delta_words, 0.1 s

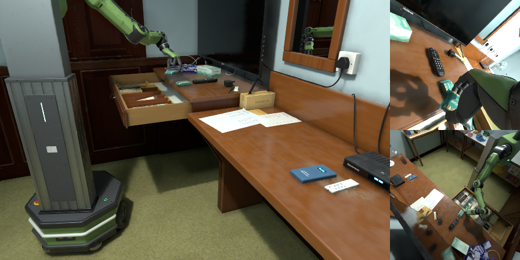R -132 340 1746, -2 99 -16, 89 -5 -45, 47, tips 15 15 124, 23 77 126, 6 77 125, -10 42 56. Base. Camera 1226, 0 39 92, 100 0 0

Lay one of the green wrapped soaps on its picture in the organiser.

R left 17 down 2 near 16 tipaway 4 cw 8 tipright 6 close 14t501521496i499489498m500490497r500500500
